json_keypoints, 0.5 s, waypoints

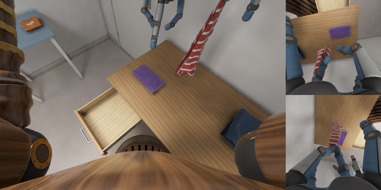R 586 -294 1387, 9 1 -100, -15 99 0, 0, tips 0 -2 177, 115 0 177, 9 7 182, -116 0 177. L 581 -73 1280, 1 0 -100, 25 97 0, 36, tips 0 28 178, 146 0 157, 0 -28 179, -146 0 158. Base. Head 0 63. Camera 100 -2 1592, 45 0 -89, 0 -100 0
{"right": {"points": [575.6, -295.5, 1506.5, 587.4, -303.8, 1386.9, 584.4, -284.1, 1386.9], "thumb": [0.0, -2.4, 177.5], "index": [115.3, 0.0, 176.9], "middle": [8.5, 7.2, 182.3], "ring": [-115.6, 0.2, 177.5]}, "left": {"points": [580.8, -72.5, 1399.9, 588.4, -45.6, 1279.9, 574.4, -99.9, 1279.9], "thumb": [0.0, 27.8, 178.4], "index": [146.2, -0.2, 157.4], "middle": [0.1, -27.9, 178.8], "ring": [-145.7, -0.1, 157.7]}, "base": [0.0, 0.0, 0.000], "head": [0.002, 1.100]}

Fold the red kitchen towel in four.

{"right": {"points": [575.6, -295.3, 1506.6, 587.4, -303.7, 1387.1, 584.4, -283.9, 1387.1], "thumb": [0.0, 30.4, 149.4], "index": [116.0, 0.0, 177.1], "middle": [0.4, -52.1, 129.7]}, "left": {"points": [580.7, -72.6, 1399.9, 588.4, -45.5, 1279.9, 574.4, -100.0, 1279.9], "middle": [0.2, -27.8, 178.8], "ring": [-145.1, -0.1, 158.1]}, "head": [0.004, 1.099]}
